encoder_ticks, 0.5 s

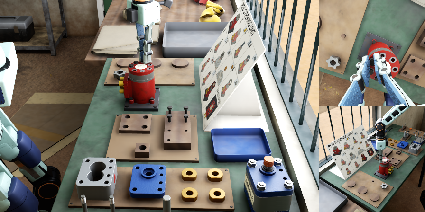R joints -8 30 2 105 -1 46 -12, 504 80 968, 0 0 -100, 38 -92 0, 12. Torso joints 400. Base. Camera 314 -1095 1527, 16 83 -53, 98 -21 -2
1953,2389,2067,3239,2034,2567,1911,12,400,0,0,2048

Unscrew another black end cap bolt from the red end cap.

2011,2389,2145,3243,1979,2566,1626,22,400,0,0,2048
